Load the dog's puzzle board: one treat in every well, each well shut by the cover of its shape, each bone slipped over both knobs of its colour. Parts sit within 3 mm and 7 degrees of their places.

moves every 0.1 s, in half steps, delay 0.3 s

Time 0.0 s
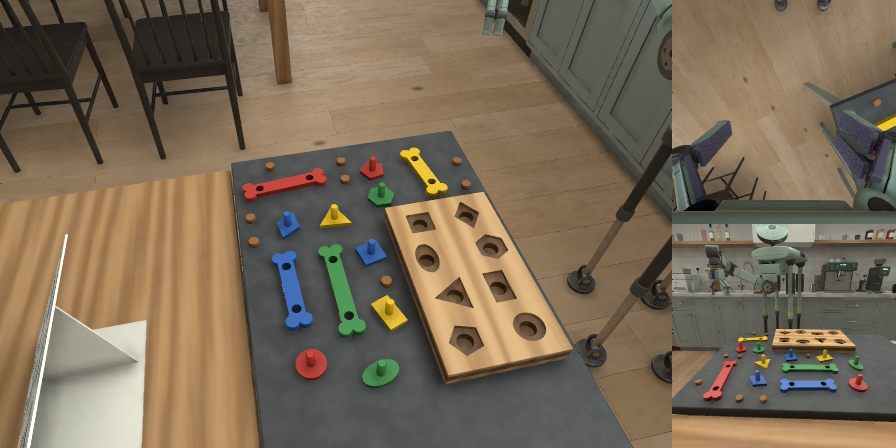C549 R592650543500600500478500402120e676607573

hold
B501501500
B503505500
B506510500
B509516500
B512520500
B515525500
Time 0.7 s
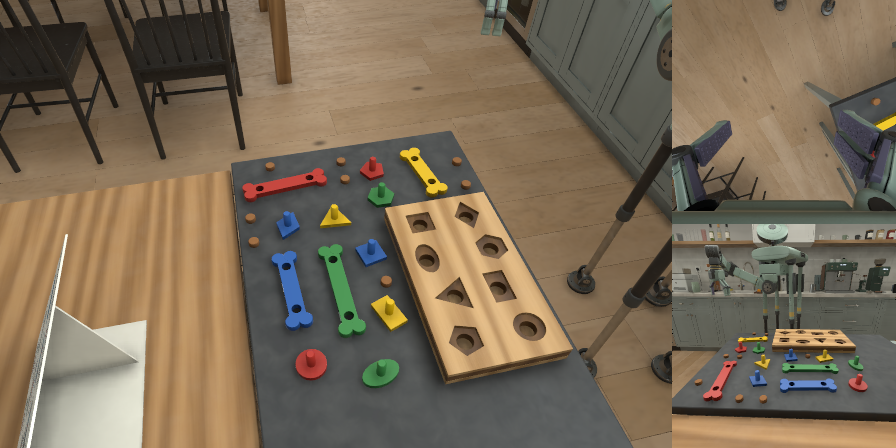C549 R591650542500600500478500403120e675607573

B516528501
B519532501
B521535500
B522537500
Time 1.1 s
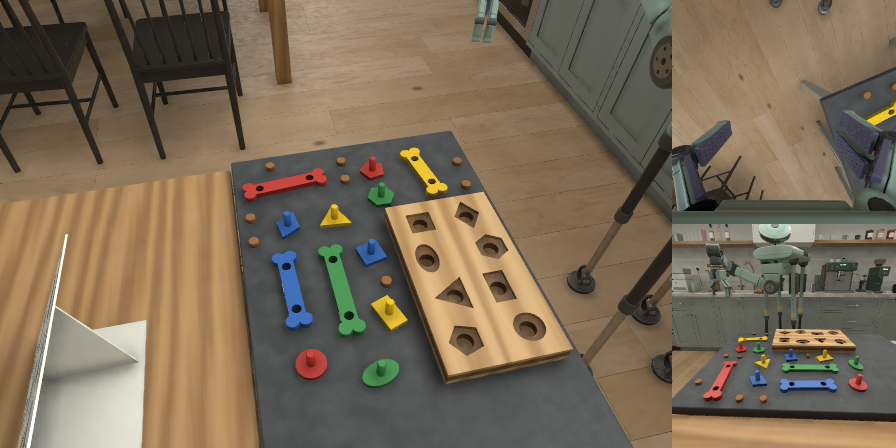C549 R584650534500600500478500402120e668607566

B523540500
B524541501
B525543501
B525542501
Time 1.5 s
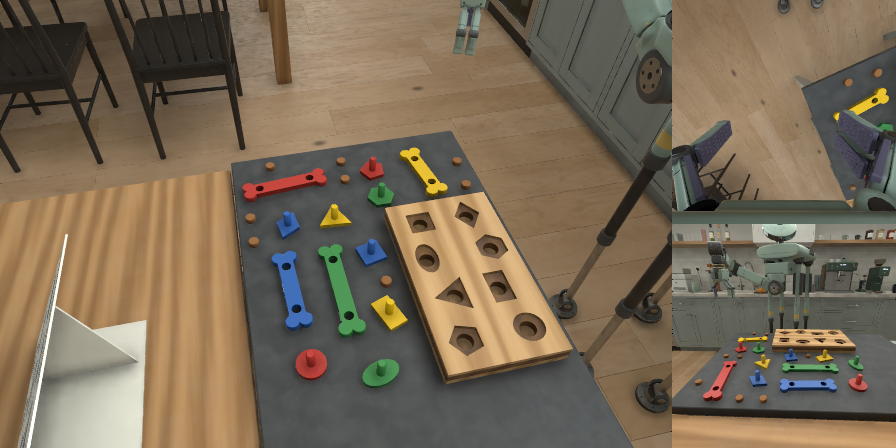C549 R571650521500600500478500402120e656607553

B525542500
B525541500
B524540500
B522538501
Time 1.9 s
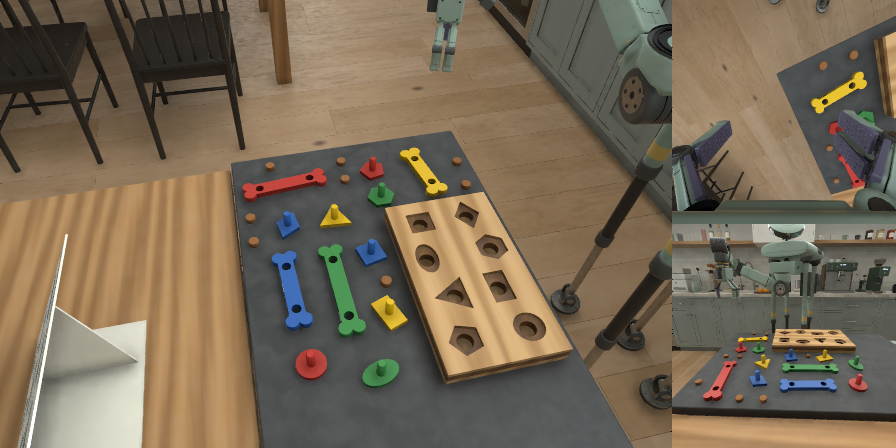C549 R556650504500600500478500402120e641607537

B520535501
B519531500
B517529500
B514525500
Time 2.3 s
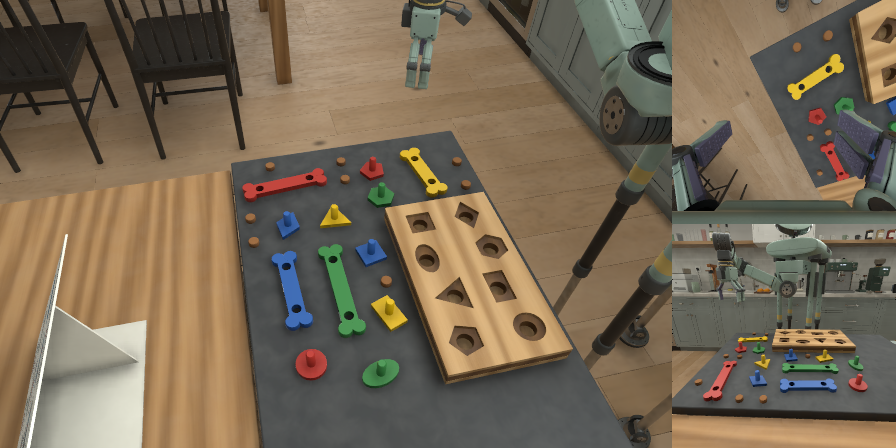C549 R542650489500600500478500402120e627607522

B512520500
B509515500
B506510500
B503505500
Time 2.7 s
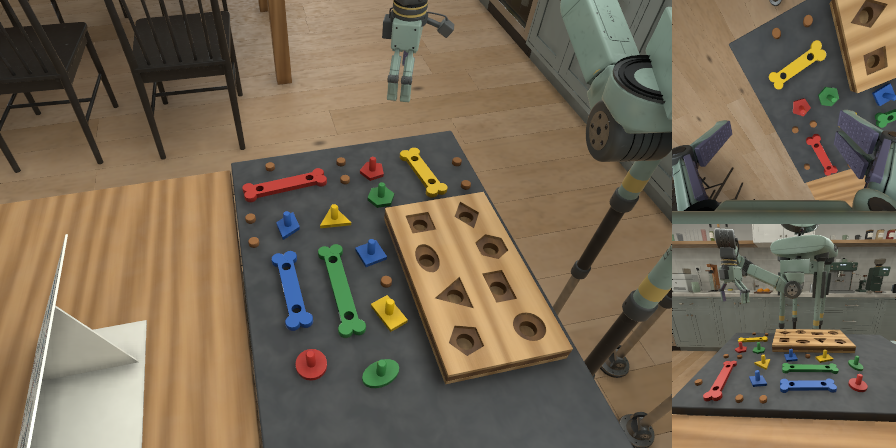C549 R533650479500600500478500402120e617607511

hold
hold
hold
R500506500e500508500
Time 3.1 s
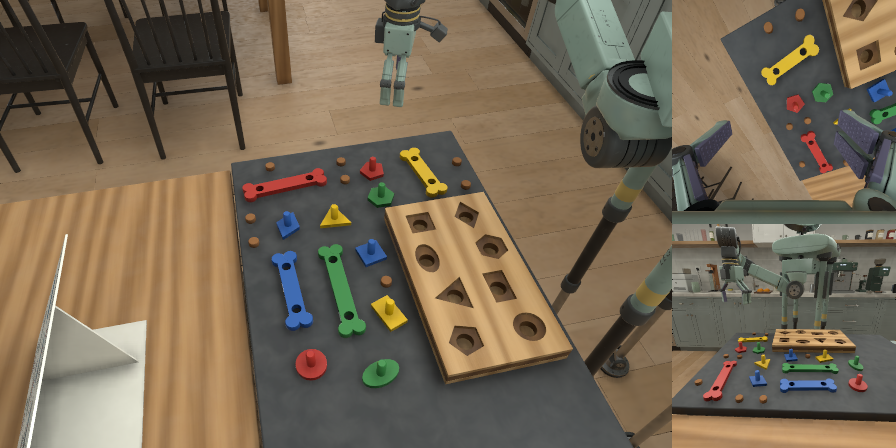C549 R530650476500600500478500402120e613607507

R500520500e500520500
R500532500e500532500
R500544500e500540500
R500552500e499546502
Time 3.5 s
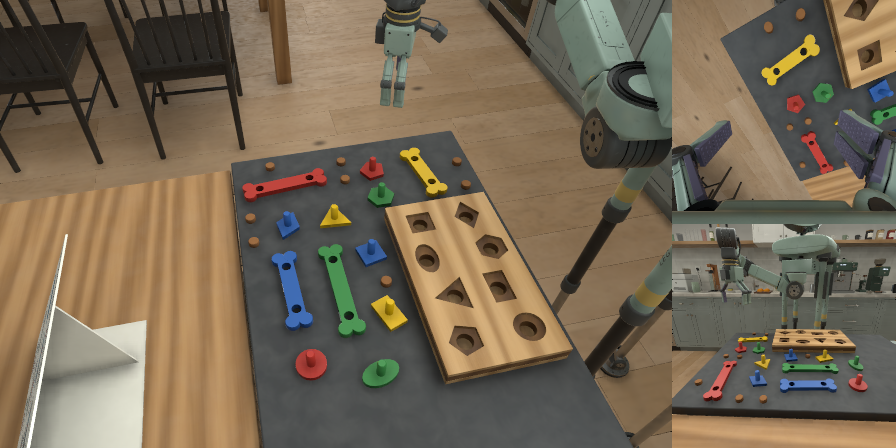C549 R530651476500600500478500402120e613607507

R500550500e499546502
R500540500e500540500
R500536500e500538500
R500538500e500538500
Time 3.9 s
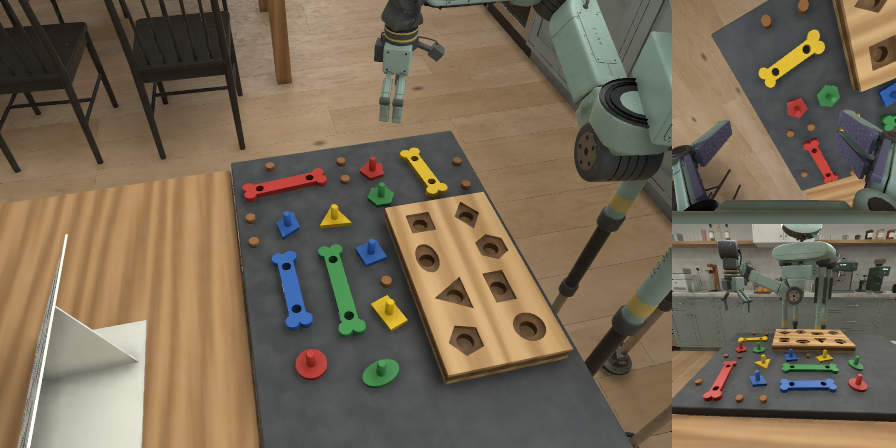C549 R530662476500600500478500402120e613616507

R500540500e500538500
R500536500e500538500
R500538500e500538500
R500536500e498536499
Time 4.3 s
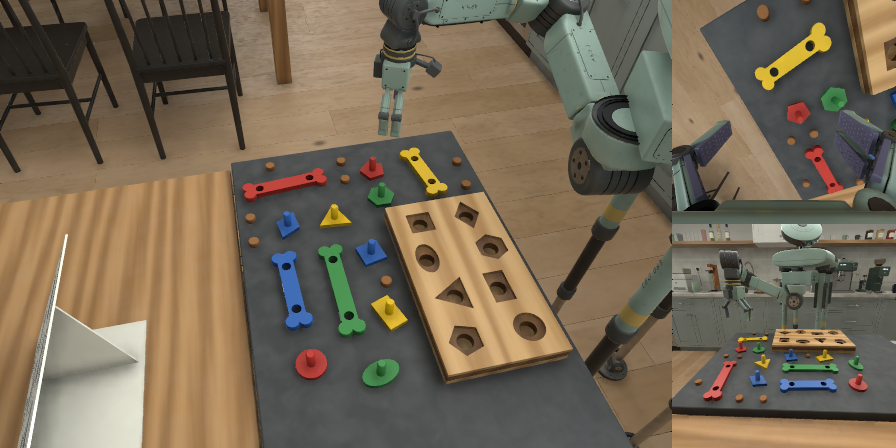C549 R530670476500600500478500402120e613625507

R500536500e500536500
R500534500e500536500
R500534500e501536498
R500526500e499534496
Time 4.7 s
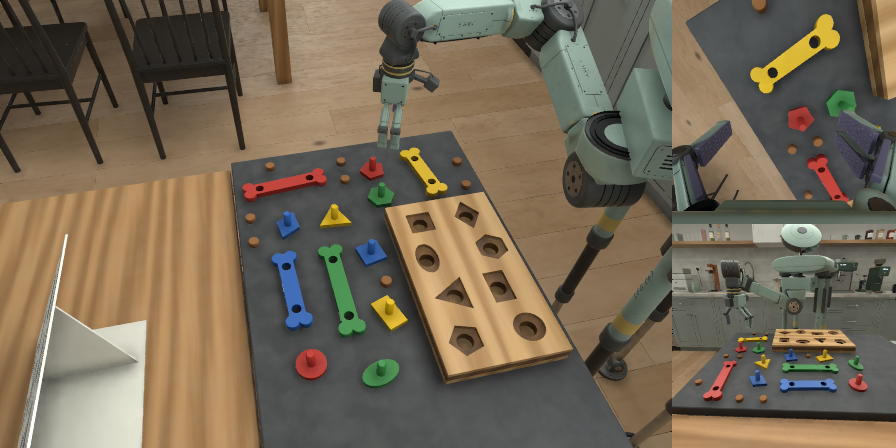C549 R530679476500600500478500402120e613633507

R500514500
hold
hold
hold
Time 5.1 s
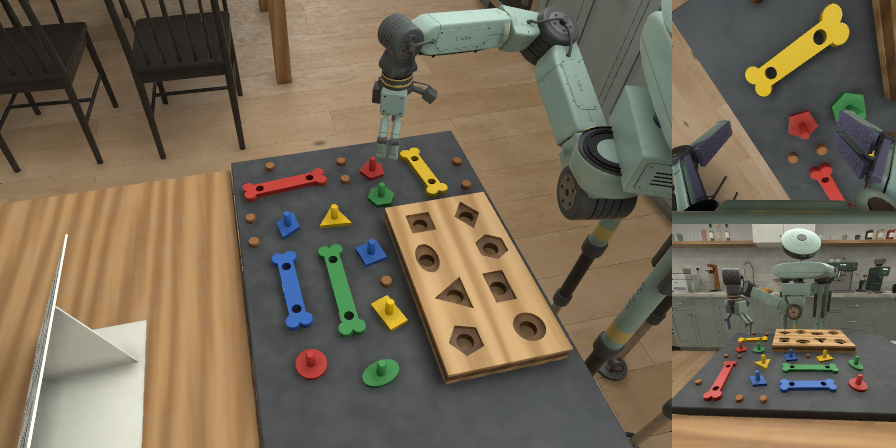C549 R530685476500600500478500402120e613641507

hold
R502500499500502500460
R521500491500510500460
R542502482500520500460
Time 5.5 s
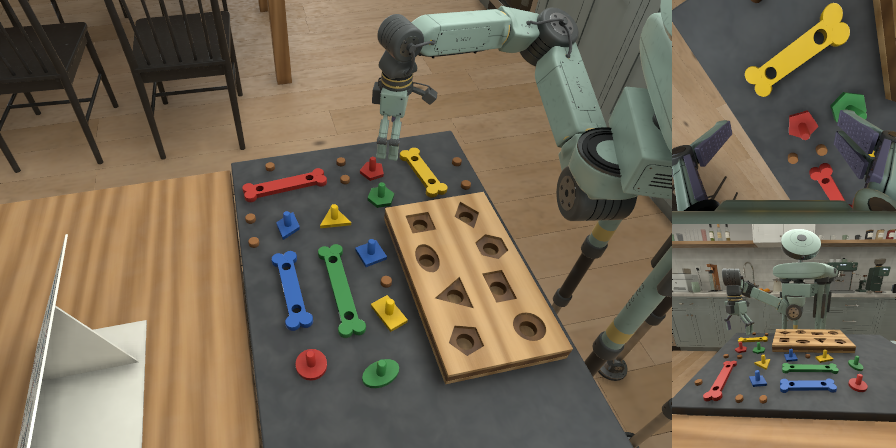C549 R530685476500600500478500402120e613642507

R556502476500528500460
R564502472500532500460
R568502471500534500460
R568502471498534499460e549514503
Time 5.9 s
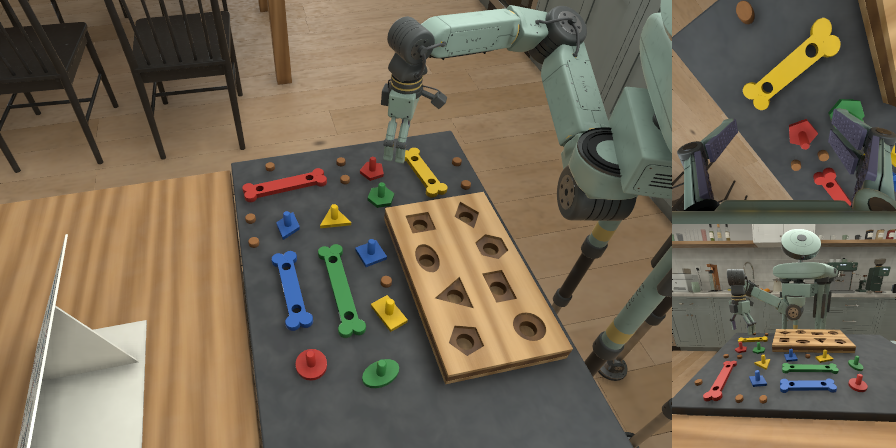C549 R536685474500600500468500405106e617641507

R568502471498534499460e546518504
R568502471499534498460e553500494
R570502471499536498467
R567504473498534499500
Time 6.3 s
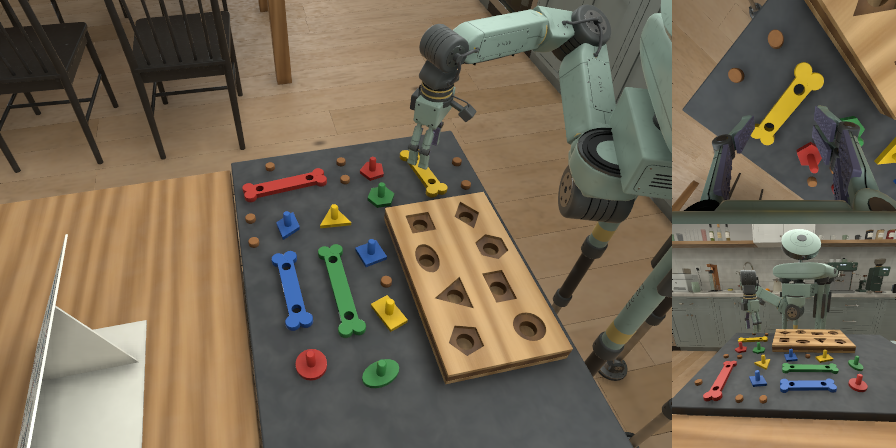C549 R551686467499600500445500416070e629640507

R559504474500528500500
R548506478501522498500
R531506486499514498500
R512504495
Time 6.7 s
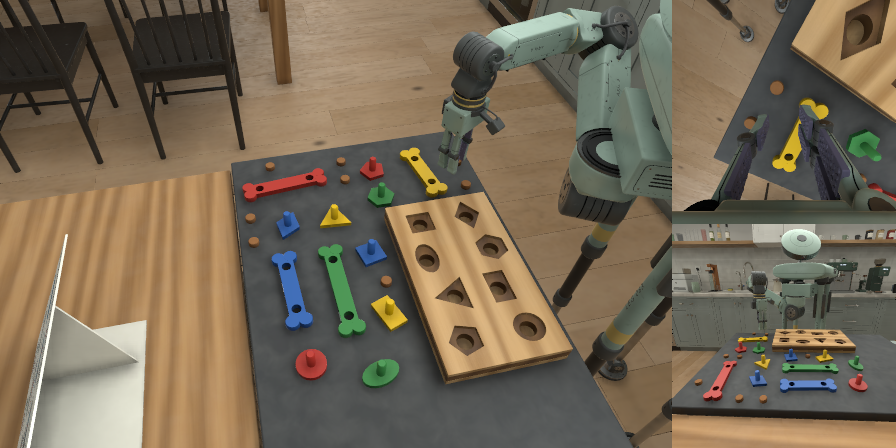C549 R565687461499600500426500433034e643639504

hold
R500500500
hold
hold
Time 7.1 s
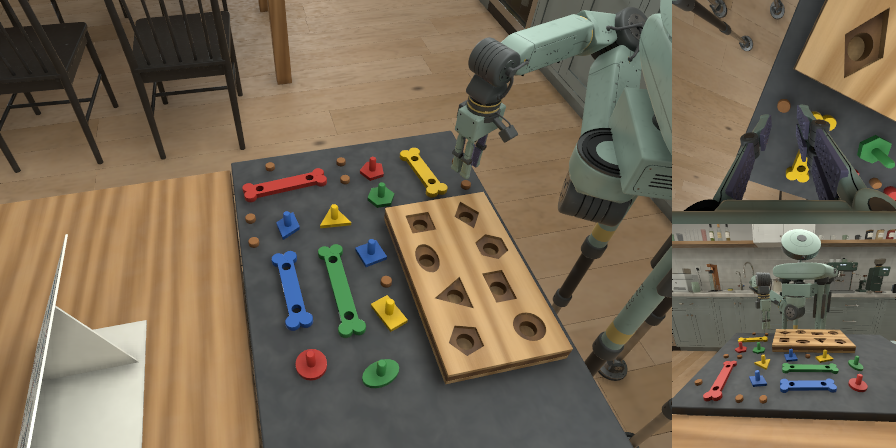C549 R571688458500600500420500440032e649639502

R499520502e504502501
R499540502e505510505
R500550500e502514507
R500548500
R502530501
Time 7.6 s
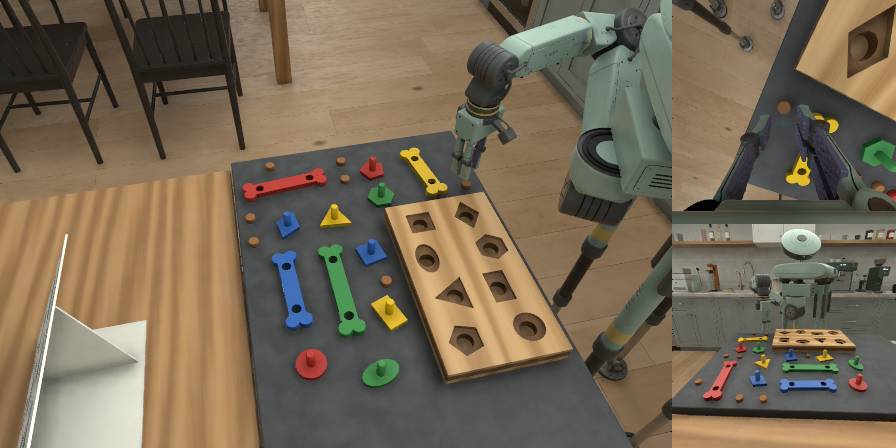C549 R571690459500600500420500439032e649639503

R500514500
hold
hold
R500500500500500500486
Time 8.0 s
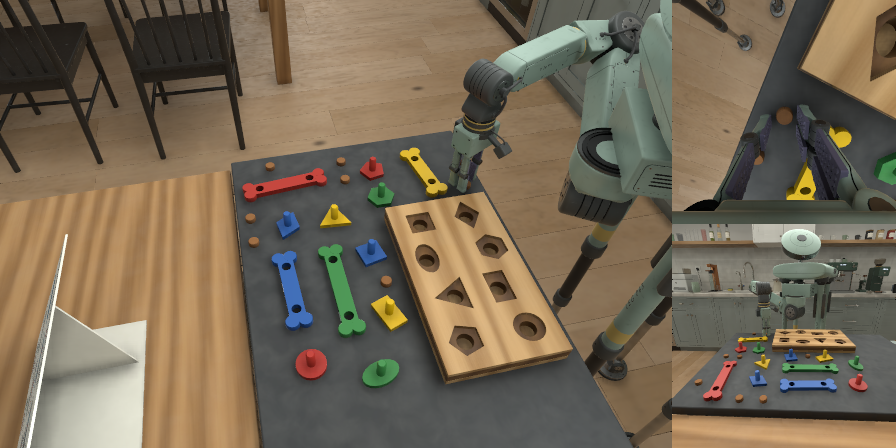C549 R571699459500600500421500439032e649642504

hold
hold
hold
hold
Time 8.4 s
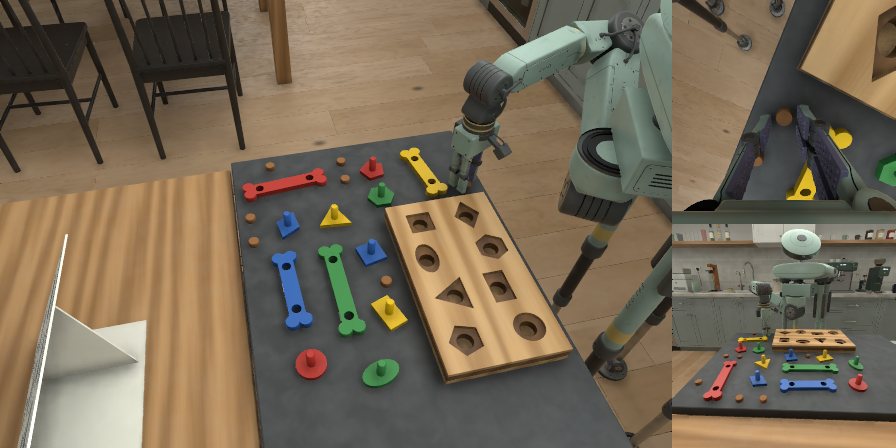C549 R571699459500600500421500439031e649642504

hold
R500494500
R499472496500502500500
R497450487500506500500
R493446459500510500500e460482504
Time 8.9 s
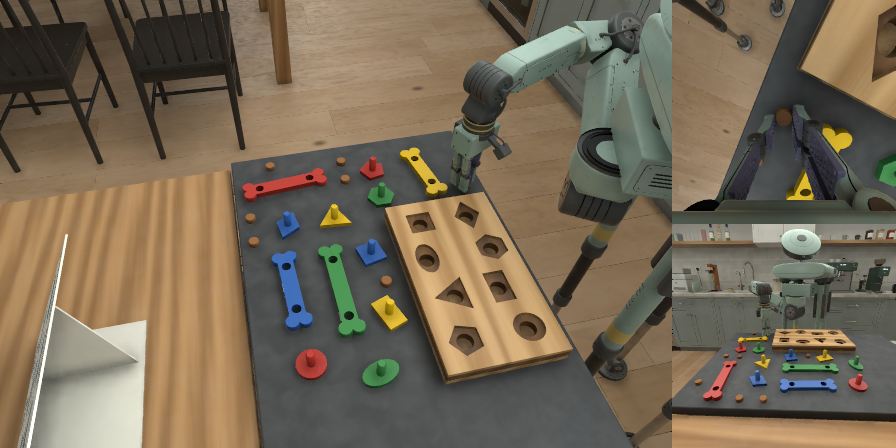C549 R571699459500600500421500439021e649642504

R487450426500512500500e422484512
R482472406500512500500e392490514
R480492397498514499500e370498512
R483508410498514499500e376508508
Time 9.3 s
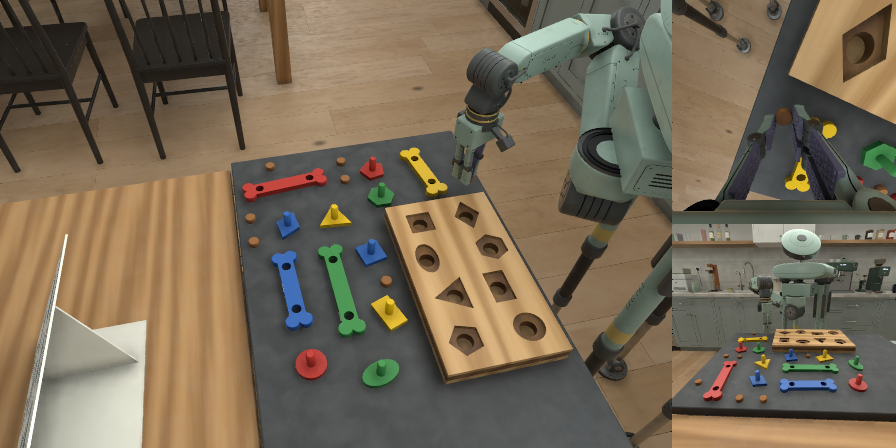C549 R570690454500600500418500443021e645639504

R486516428498510499500e394512500
R493518459e440514500
R498516485498502501500e479514502
R501510498e499508504
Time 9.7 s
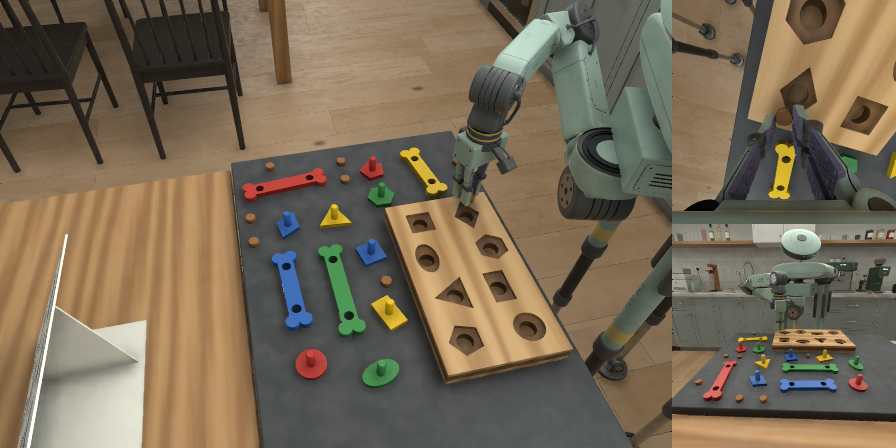C549 R566687434500600501413501451021e620637506

R499506502
hold
R500502500
hold
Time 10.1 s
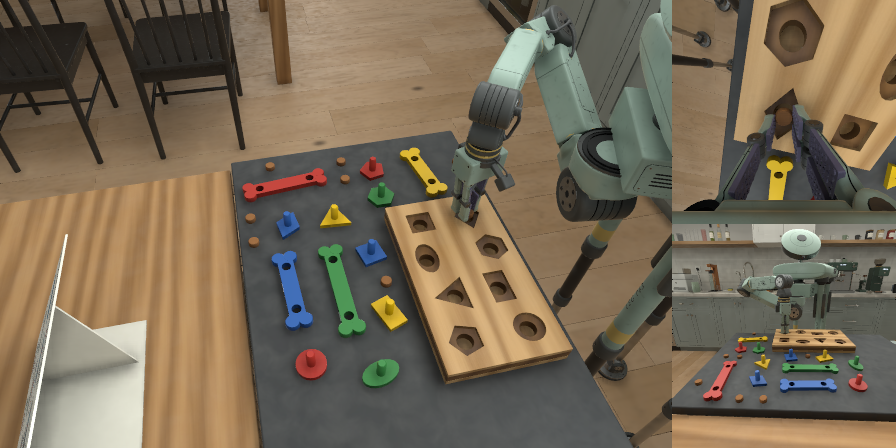C549 R566690429500600500411500454021e612640506

hold
R500500500500500500510
R500500500500500500507
hold
hold
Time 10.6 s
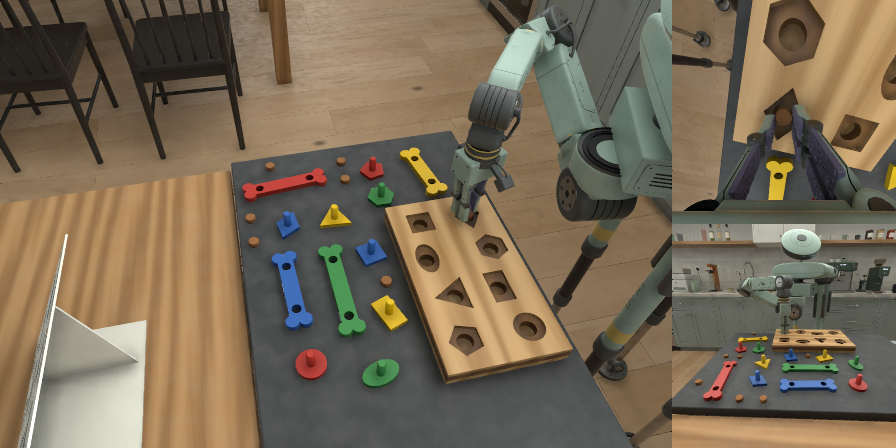C549 R565691429500600500411500454021e612640506

R498498499500500500504
R487488488
R469480475500502500500e446492485
R447484457500504500500e407498475
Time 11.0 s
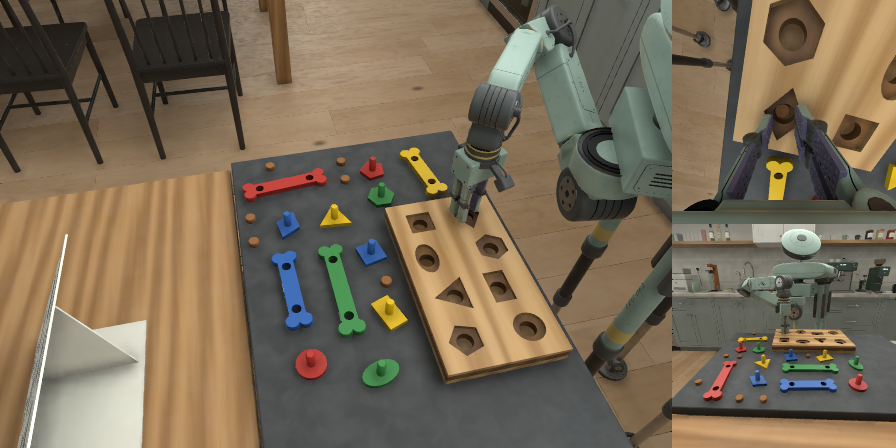C549 R565691429500600500411500454028e612640506

R431492442500504500500e381508466
R424496436500504500500e382504454
R423500433500504500500e386514448
R424500436499506502500e401510444
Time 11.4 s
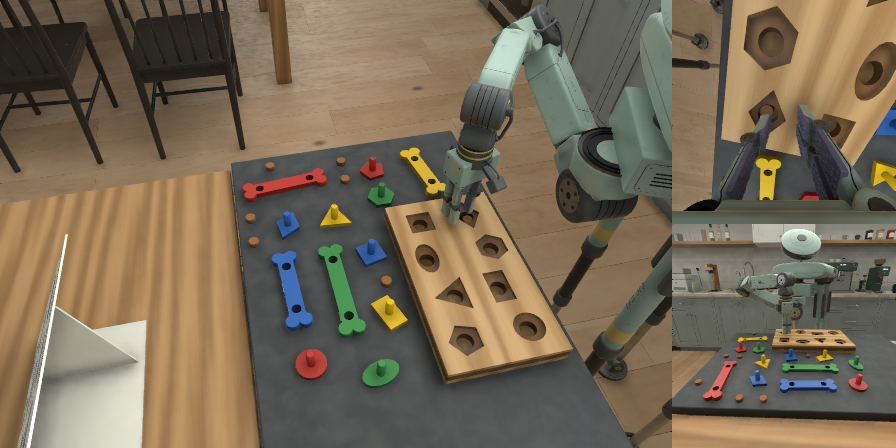C549 R559688423500600500411500455032e601638503

R422500435499506502500
R421500433
R424502436499504502500e429506435
R434502445499504502500e434526445
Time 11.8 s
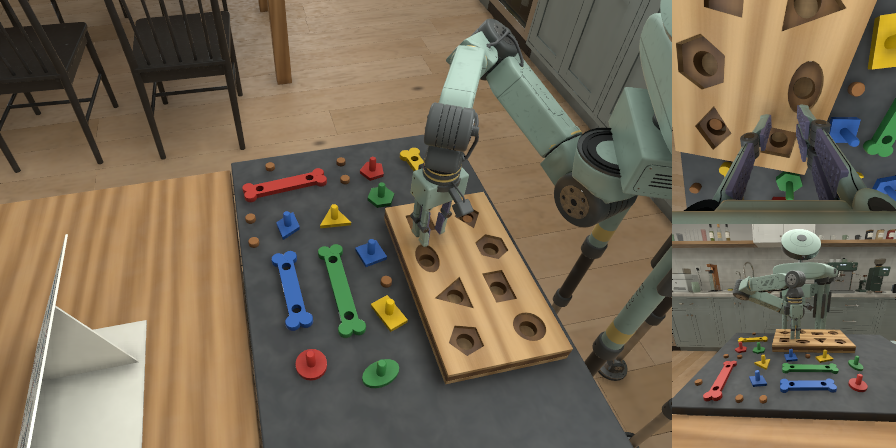C549 R542687409501600500409501458032e576640492

R449502459e452520456
R469502475499502502500
R486502490
hold
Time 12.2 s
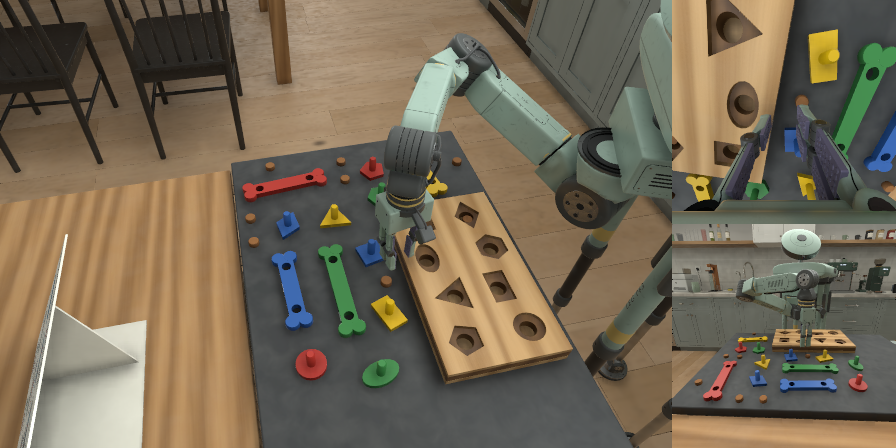C549 R526687396501600500408501461032e560641477

hold
R500500500
hold
R500504500
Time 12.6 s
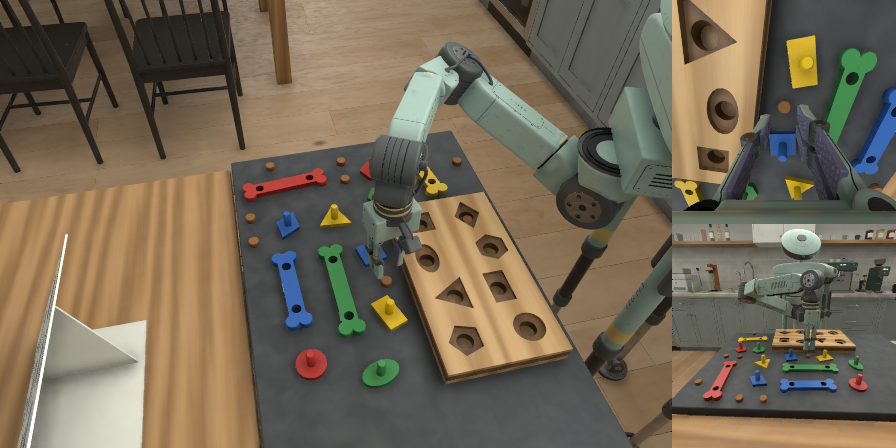C549 R522688392500600500408501462032e557642474

R500520500
R500536500
R500546500
R500548500
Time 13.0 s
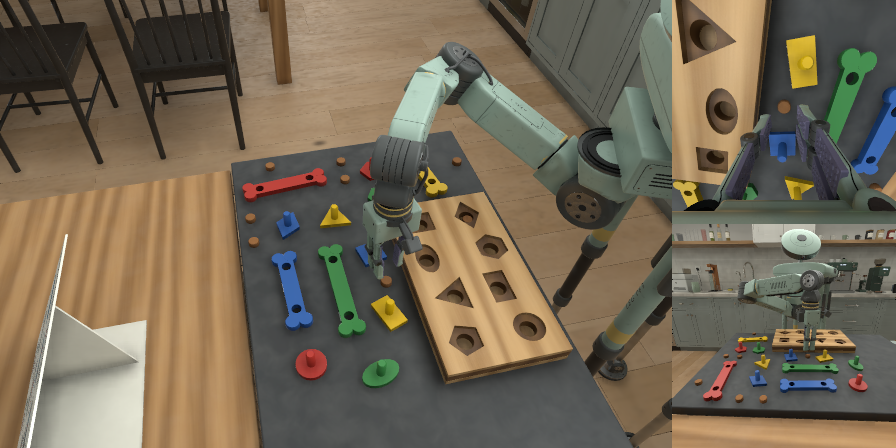C549 R522689392500600500408500462032e557642474

R500532500
R499514502
hold
hold
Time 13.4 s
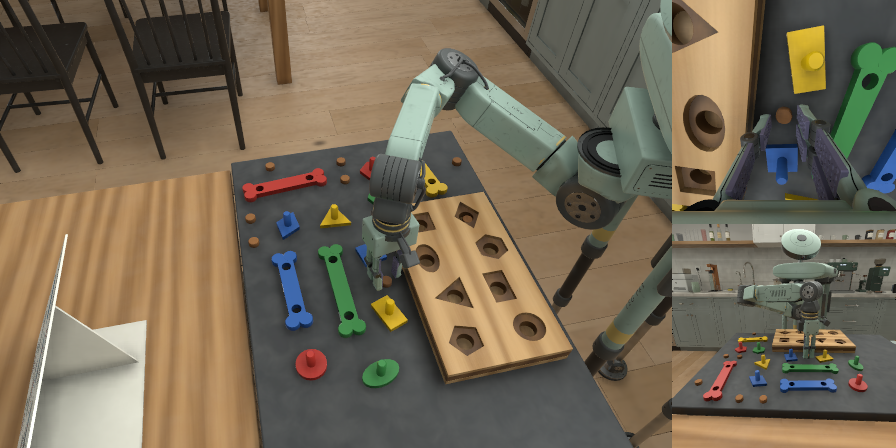C549 R522698392500600500408500462032e556646475

R501500498500500500486
hold
R500500500
hold
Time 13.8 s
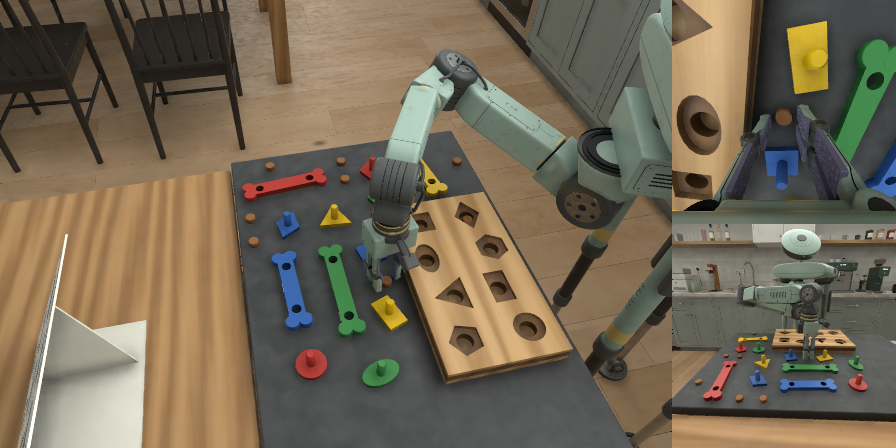C549 R522699392500600500408500462032e556647476

R500496500
R500480500
R502460501
R519446507
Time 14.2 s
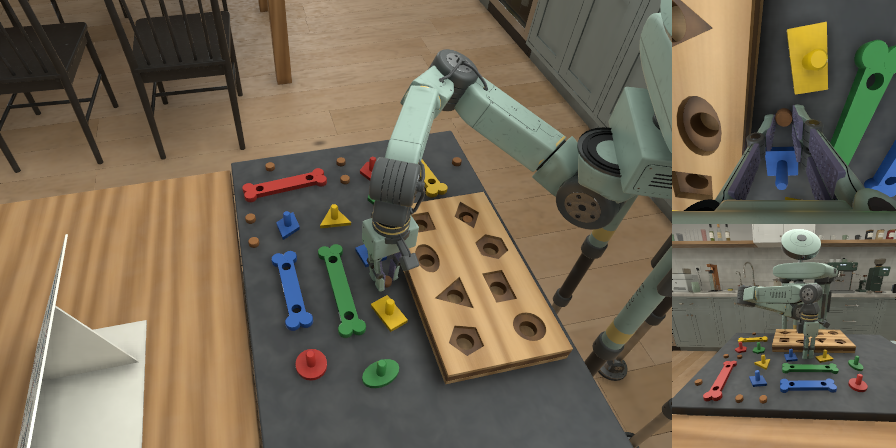C549 R522699392500600500408500462021e556647475

R539442517
R561462527
R574488533
R569506529
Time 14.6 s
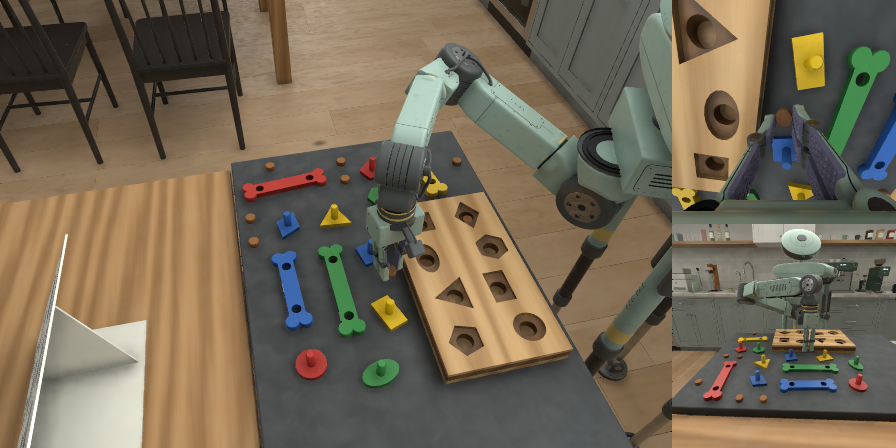C549 R525690393500600500408500462021e557644476

R554516521
R532520513
R509516505
R500512500
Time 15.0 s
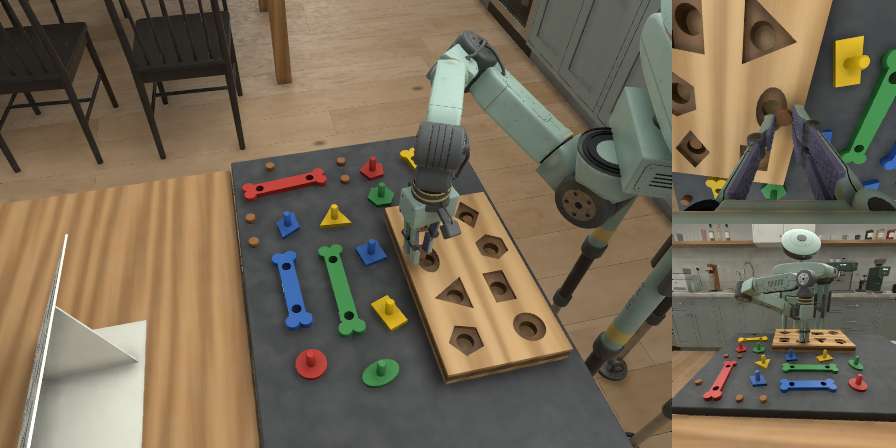C549 R539687400499600500408499462021e566641484

hold
R500502500
hold
hold
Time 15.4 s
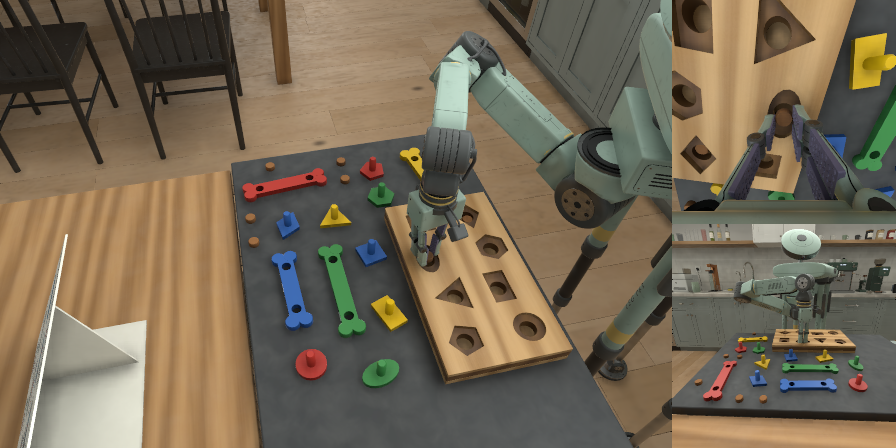C549 R542690401500600500408500462021e567643486

hold
R500500500500500500510
R500500500500500500507
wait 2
R504490507499500502528
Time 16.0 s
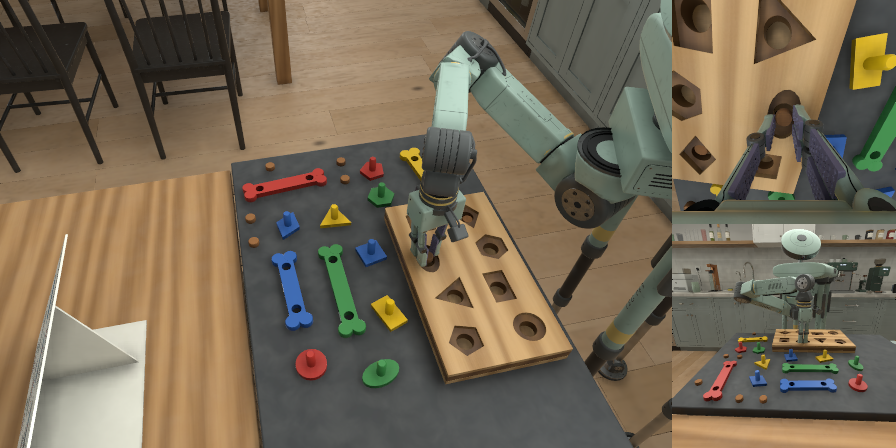C549 R542690401500600500408500462024e567643486

R514472518496500507500
R531466539494500513500
R549478565494500515500
R560492583493500519500
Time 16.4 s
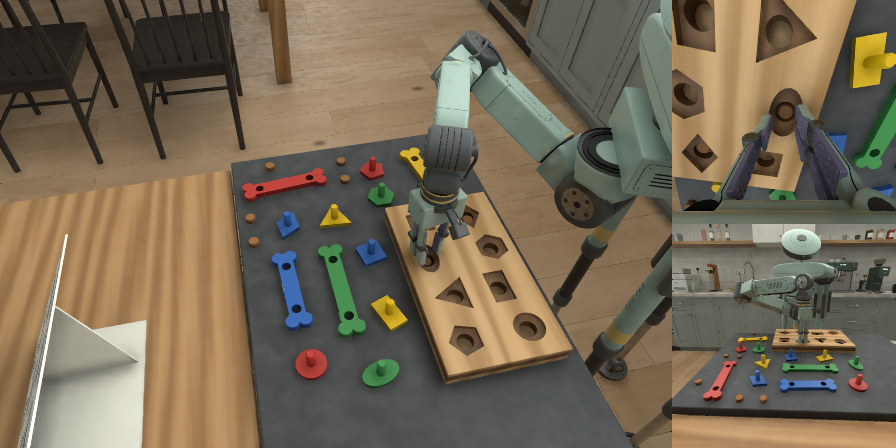C549 R543689402499600500408499462032e568643487

R564504586491500518500
R552518568494500515500
R533536540497500510500
R514538518
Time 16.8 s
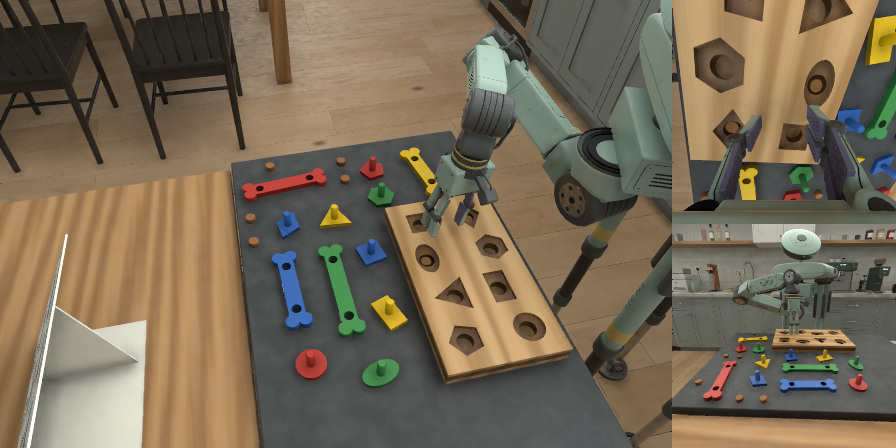C549 R553685416485599494409484462056e585648501

R503526505
R498514501
R496506501
R495504503
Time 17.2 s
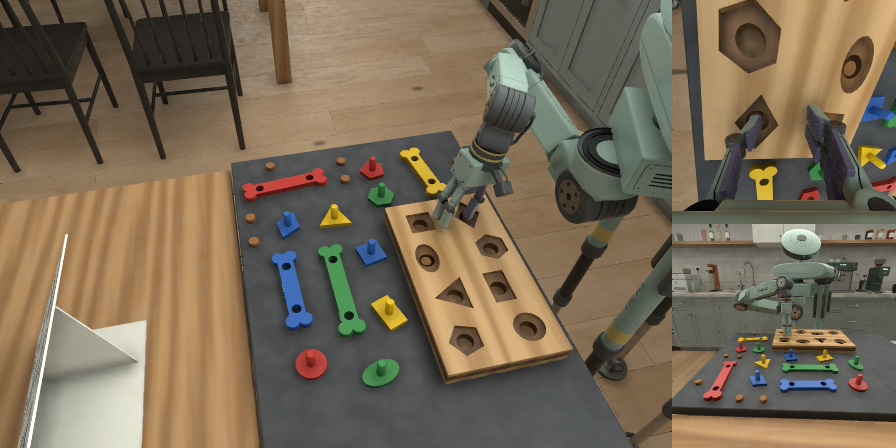C549 R559691424479597492410477463056e600661510

R493504502
R493500502
R496496501
R500486500
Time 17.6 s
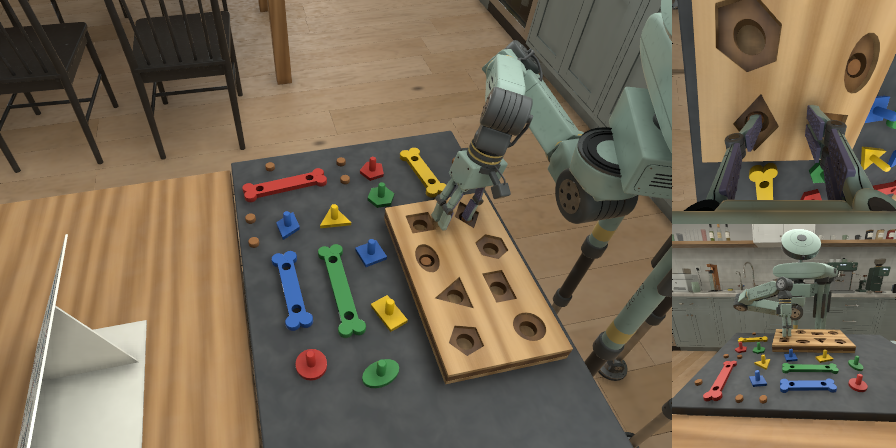C549 R559692424480598492410478463057e600662510

R501476498
R500478500
R500490500
hold
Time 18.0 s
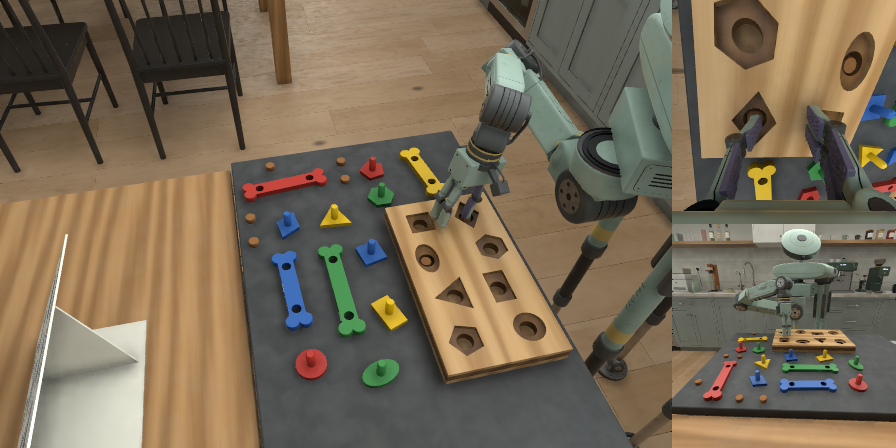C549 R558690425479598492410478463056e600661510

hold
hold
R504498522499506498476e539494509
R510496548500516494500e576486517
R516496573500524492500e606482514
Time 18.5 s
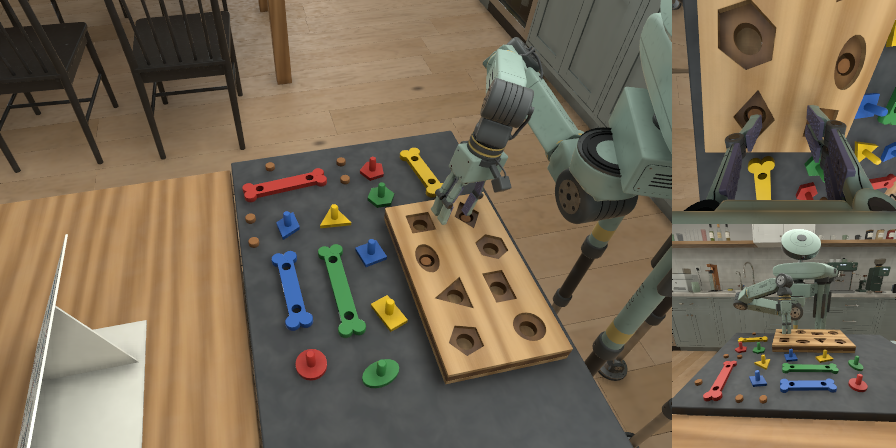C549 R558688425479598492410478463056e599660509

R520500588501528490500e621480506
R520500593501530488500e625472497
R522500595501532488500e613476489
R521500597503532488500e603472480
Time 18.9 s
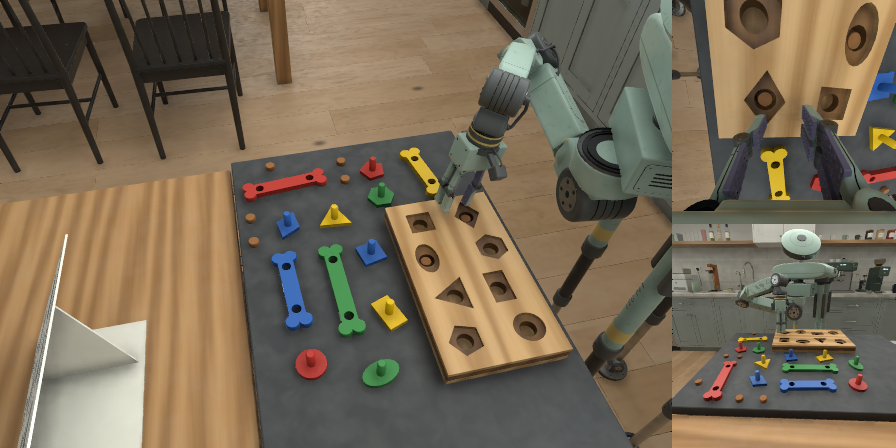C549 R560688434482598494406481473040e614657512

R520500595503532488500e584478479
R520498593501532488500e565486480
R519500590501530488500e561470473
R516500579503526490500e549468474
